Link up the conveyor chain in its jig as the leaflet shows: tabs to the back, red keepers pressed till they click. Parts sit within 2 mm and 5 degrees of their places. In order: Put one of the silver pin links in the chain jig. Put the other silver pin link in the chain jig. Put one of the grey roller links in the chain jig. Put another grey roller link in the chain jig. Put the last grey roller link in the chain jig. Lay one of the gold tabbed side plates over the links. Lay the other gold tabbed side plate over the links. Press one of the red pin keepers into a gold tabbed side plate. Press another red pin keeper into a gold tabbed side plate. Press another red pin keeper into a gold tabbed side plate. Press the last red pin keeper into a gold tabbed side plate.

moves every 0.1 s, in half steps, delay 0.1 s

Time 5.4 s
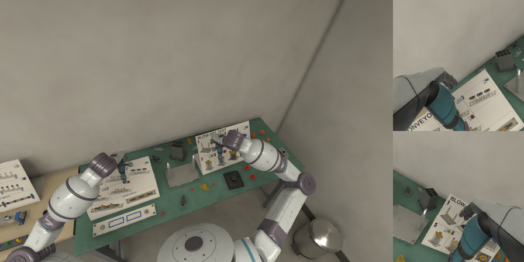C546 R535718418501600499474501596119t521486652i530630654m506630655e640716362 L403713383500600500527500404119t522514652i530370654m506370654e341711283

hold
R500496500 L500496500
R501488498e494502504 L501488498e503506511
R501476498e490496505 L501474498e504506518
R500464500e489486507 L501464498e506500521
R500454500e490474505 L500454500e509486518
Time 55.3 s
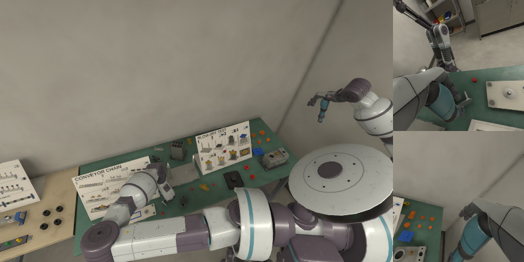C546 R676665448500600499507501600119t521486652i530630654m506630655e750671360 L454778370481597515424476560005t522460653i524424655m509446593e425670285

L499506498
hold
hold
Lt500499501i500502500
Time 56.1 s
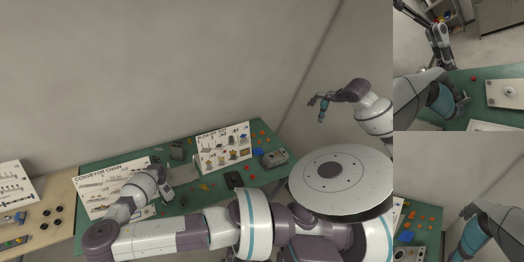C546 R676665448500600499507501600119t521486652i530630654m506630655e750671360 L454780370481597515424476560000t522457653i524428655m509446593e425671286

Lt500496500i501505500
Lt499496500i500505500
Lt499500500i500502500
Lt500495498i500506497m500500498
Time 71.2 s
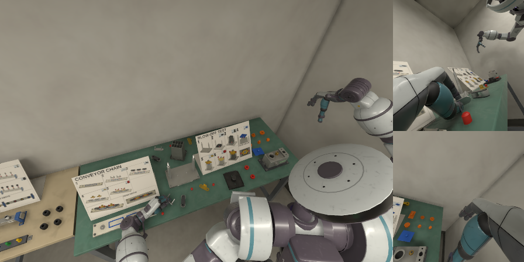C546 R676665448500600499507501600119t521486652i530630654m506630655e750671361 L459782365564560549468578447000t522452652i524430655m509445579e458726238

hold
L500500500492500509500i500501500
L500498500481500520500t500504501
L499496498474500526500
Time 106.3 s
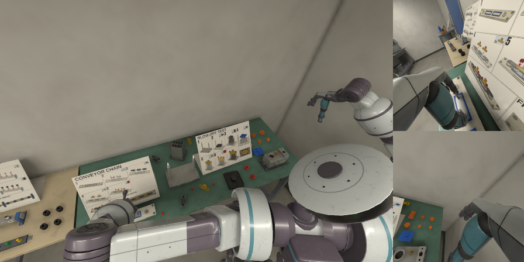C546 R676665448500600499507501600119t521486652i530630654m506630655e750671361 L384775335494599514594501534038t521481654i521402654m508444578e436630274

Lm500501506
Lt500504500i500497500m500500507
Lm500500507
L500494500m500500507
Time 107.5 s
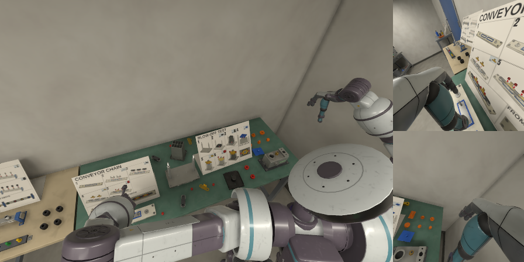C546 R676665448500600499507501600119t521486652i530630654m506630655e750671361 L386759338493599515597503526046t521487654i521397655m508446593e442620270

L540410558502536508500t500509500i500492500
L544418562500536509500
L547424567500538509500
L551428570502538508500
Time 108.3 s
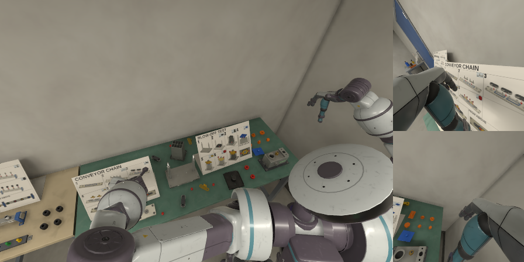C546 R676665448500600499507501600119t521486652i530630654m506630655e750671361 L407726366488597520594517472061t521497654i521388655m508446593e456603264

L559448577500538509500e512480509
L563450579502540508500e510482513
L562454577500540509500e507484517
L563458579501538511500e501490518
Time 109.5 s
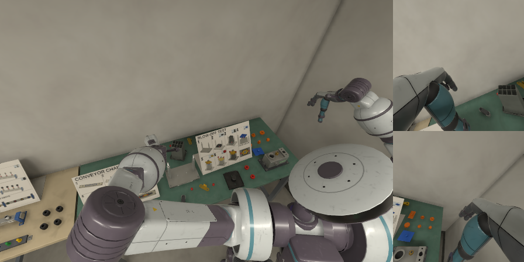C546 R676665448500600499507501600119t521486652i530630654m506630655e750671361 L445703414486595528540531414061t521497654i521388655m508446593e456594283

L566484580500538509500
L565486578501538511500
L562488577501538511500
L549492562502530508500
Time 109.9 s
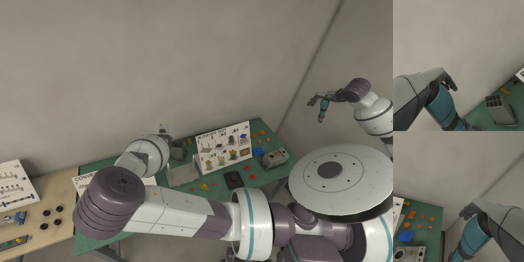C546 R676665448500600499507501600119t521486652i530630654m506630655e750671361 L459700430486594531514533407061t521497654i521387655m508446593e454594295

L526496534501516502500
hold
hold
hold
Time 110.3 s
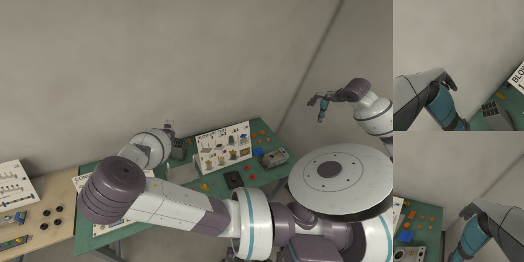C546 R676665448500600499507501600119t521486652i530630654m506630655e750671361 L462699435487594532507533406061t521497654i521387655m508446593e454594298

hold
hold
L499502503
L499502503
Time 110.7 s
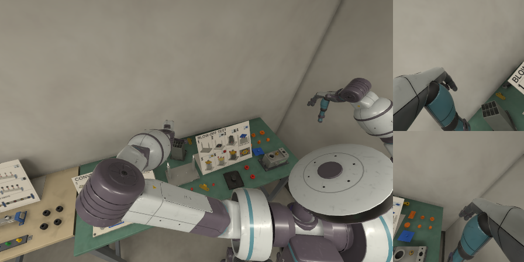C546 R676665448500600499507501600119t521486652i530630654m506630655e750671360 L462699435487594532507533406061t521497654i521387655m508446593e453595298

hold
hold
hold
L526498529498514505500e503494533
L550498559499528510500e503496563
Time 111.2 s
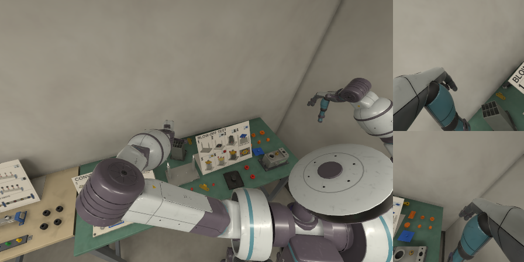C546 R676665448500600499507501600119t521486652i530630654m506630655e750671361 L462699435487594532507533406061t521497654i521387655m508446593e453595300

L565502578498538513500e501500580
L563508579500538512500e497510580
L561508576500538512500e496514578
L560510570500538512500e496518578
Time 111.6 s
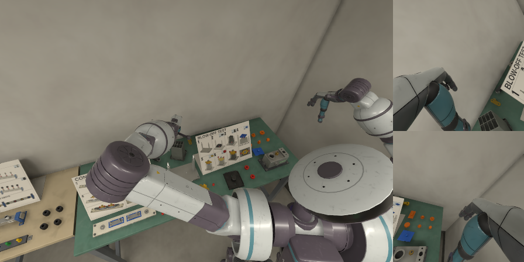C546 R676665449500600499507501600119t521486652i530630654m506630655e750671361 L475700450487593534480531407061t521497654i521387655m508446593e454595317

L559512568501538511500e496522578
L557516569502538512500e496526578
L555524570502538512500
L555528570500538512500
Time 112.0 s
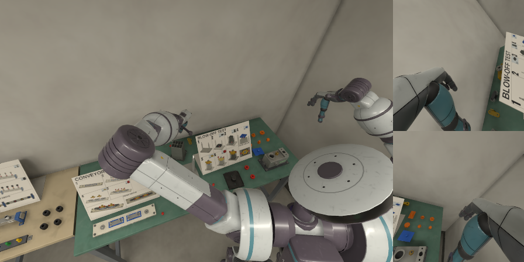C546 R676665448500600499507501600119t521486652i530630654m506630655e750671361 L485702462488592537457528414061t521497654i521387655m508446593e454597329

L554532568500538512500
L553534565502538512500
L548542560502536512500
L545546560501536511500
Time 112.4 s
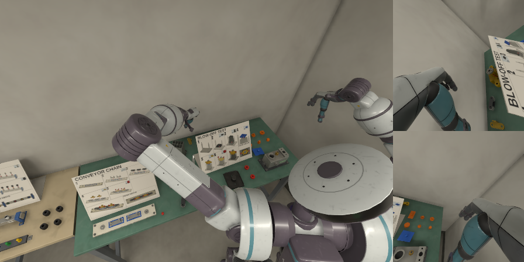C546 R676665448500600499507501600119t521486652i530630654m506630655e750671361 L497708476489591539434523428061t521497654i521387655m508446593e456603346

L544554558502538512500
L543562556502538512500
L539570554501536513500
L537576553501536513500
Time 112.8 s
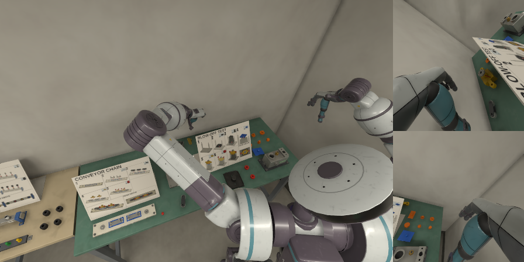C546 R676665448500600499507501600119t521486652i530630654m506630655e750671361 L507720489492590542414515451061t521497654i521387655m508446593e459616367

L532586549502536512500
L527596544502536512500
L521604537502532512500
L516608532504528511500
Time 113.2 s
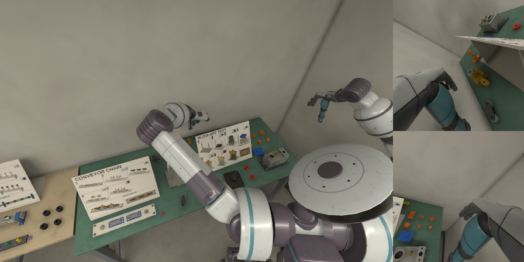C546 R676665448500600499507501600119t521486652i530630654m506630655e750671361 L514738499494589544404506474061t521497654i521387655m508446593e463631383

L509612525503524510500
L505608520501520506500
L500594516502512503500
L500576512502506503500
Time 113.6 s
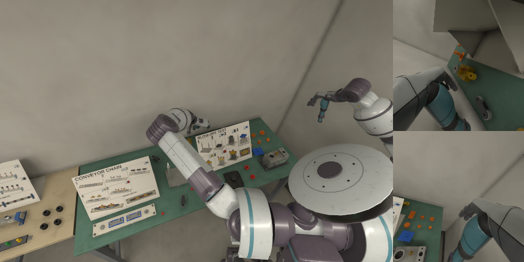C546 R676665448500600499507501600119t521486652i530630654m506630655e750671361 L516760504496589546401501490061t521497654i521387655m508446593e466648392

L499550507
L499530503
L500514500
hold
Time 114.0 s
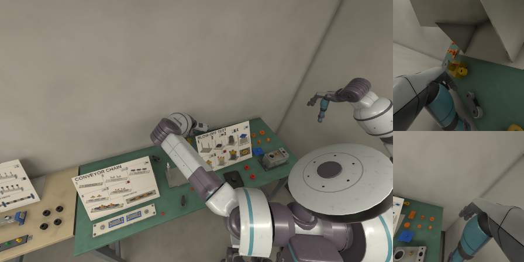C546 R676665448500600499507501600119t521486652i530630654m506630655e750671361 L515770506495588547400499491061t521497654i521387655m508446593e467653394

hold
hold
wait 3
L502498499
hold
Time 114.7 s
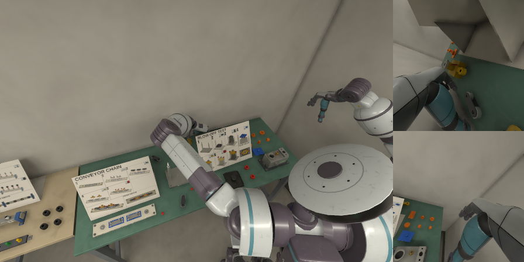C546 R676665448500600499507501600119t521486652i530630654m506630655e750671361 L516770506495588547400500491061t521497654i521387655m508446593e467654394

hold
hold
L499518489500502500500
L497534483
L497540486502502499500
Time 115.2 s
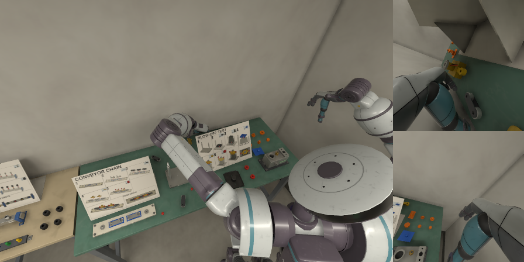C546 R676665448500600499507501600119t521486652i530630654m506630655e750671361 L516772504496588547400499492061t521497654i521387655m508446593e466655394

L498532497
L499528503
L500526504
L500520504
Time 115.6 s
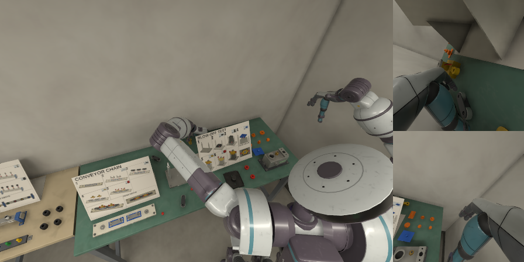C546 R676665448500600499507501600119t521486652i530630654m506630655e750671361 L515778503496588547400500492061t521497654i521387655m508446593e466659394

L501514502
hold
hold
hold
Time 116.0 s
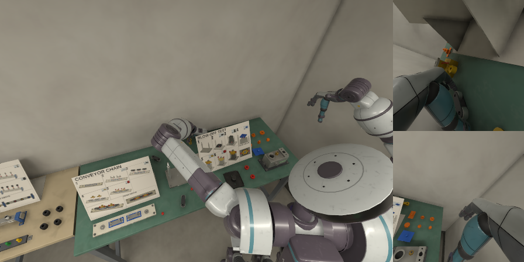C546 R676665448500600499507501600119t521486652i530630654m506630655e750671361 L515781504496588547400500492061t521497654i521387655m508446593e466662395

Lt500498500i500504500
Lt500495500i500507500
Lt500492500i500510500
Lt500490500i500505500
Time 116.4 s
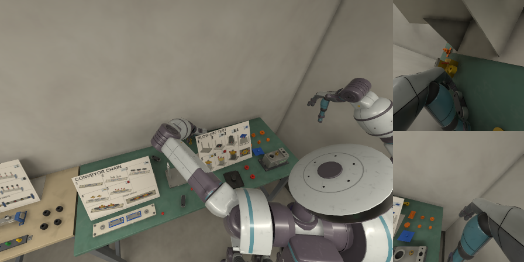C546 R676665448500600499507501600119t521486652i530630654m506630655e750671361 L515781504496588548400500492055t521494654i521392655m508446593e466662395

Lt500501500i500501500
Lt500495500i501508500m500500498
Lt501487500i502517500m500501496
Lt501479499i503523498
Lt501479499m500500496
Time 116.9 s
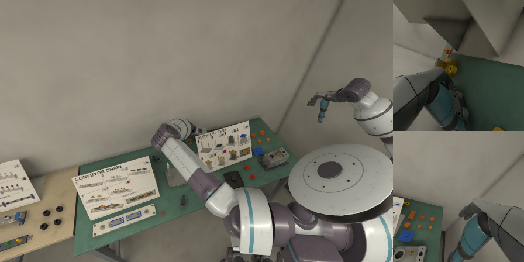C546 R676665448500600499507501600119t521486652i530630654m506630655e750671361 L516781504496588548400500492049t522491654i522397655m508446589e466662395

Lt501476498i502523497m500500496
Lm500500496
Lm500500496
Lm500500496
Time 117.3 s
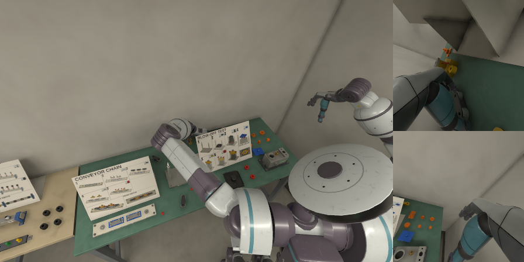C546 R676665448500600499507501600119t521486652i530630654m506630655e750671361 L515781504496588548400500492049t522491654i521398655m508446585e466662395

L500498500
L499486498m500500496
L497472495500498500500
L492448486499496498500e483460478
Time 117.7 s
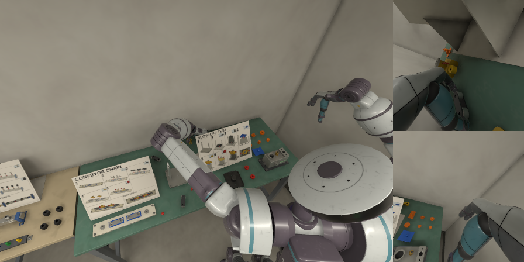C546 R676665448500600499507501600119t521486652i530630654m506630655e750671361 L515780504496588548400500492049t522491654i521398655m508446581e466661395

L486430476499494498500t501477498i503521498m500498498e475448468
L476412465498492497500e465432451
L466406457497490495500
L457408448496490493500
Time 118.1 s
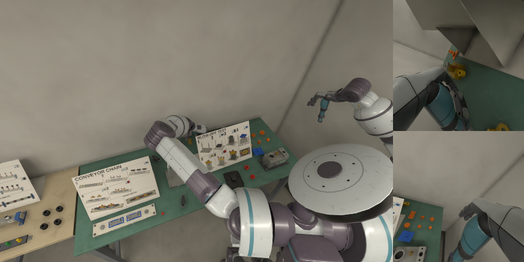C546 R676665448500600499507501600119t521486652i530630654m506630655e750671360 L512765499496588547401502488050t522491653i522398655m508444578e461651388

L453408446496492493500
L450412441496492493500
L448418437496492493500
L446422432495490491500
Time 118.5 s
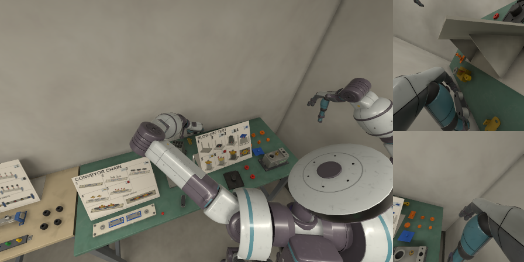C546 R676665448500600499507501600119t521486652i530630654m506630655e750671361 L501745486497589545402507481050t522491653i523398655m508444578e450636369

L446426429493492492500t501479499i501521498
L447432427493492492500e461470407
L448438428494492494500
L448448428496492493500
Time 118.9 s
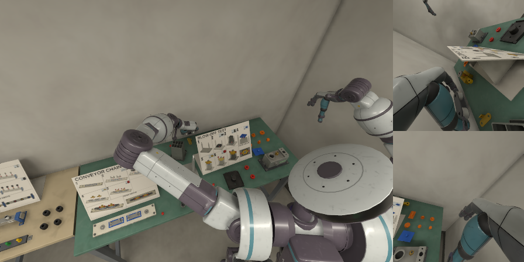C546 R676665448500600499507501600119t521486652i530630654m506630655e750671361 L490732471499590543404511474050t522491654i522398655m508444578e442630349

L451452429496492493500e482468416
L452458426494492494500e497450426
L450458423495494496500e507438427
L448460417495494496500e505448419
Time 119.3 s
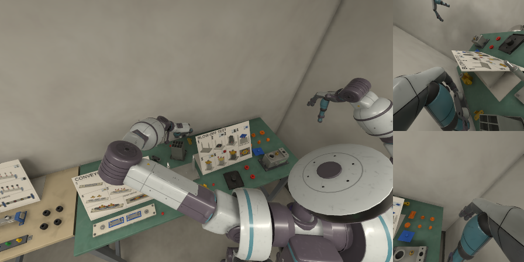C546 R676665448500600499507501600119t521486652i530630654m506630655e750670360 L480723456501591541406515469050t522491654i522398655m508444578e439622333

L445468411495492496500e501462412
L443472408495492496500e501468408
L441476404495494496500e505468407
L443484399495494496500e511470409
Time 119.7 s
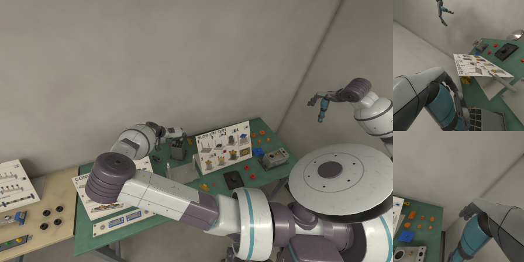C546 R676665448500600499507501600119t521486652i530630654m506630655e751671360 L469717438502592540408518464050t522491654i522398655m508444578e439616314

L445492398
L446494397497496499500
L445502395497496502500
L450508404497496502500
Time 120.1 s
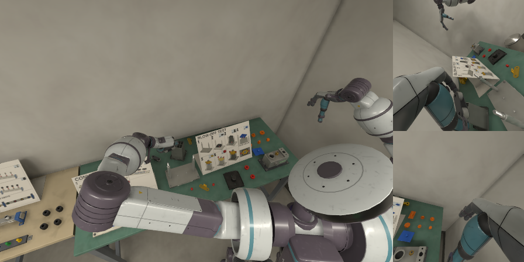C546 R676665448500600499507501600119t521486652i530630654m506630655e750671361 L458716417502592539410519461050t522491654i522398655m508444578e441612296

L467508438
hold
hold
hold
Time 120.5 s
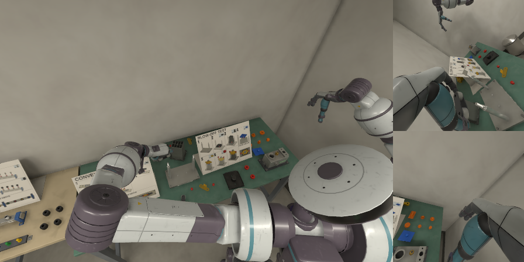C546 R676665448500600499507501600119t521486652i530630654m506630655e750671360 L454717409502592538410518460050t522491654i522398655m508444578e443610290

L496500493
L481506458
L462516420501498502500
L453528400503498505500
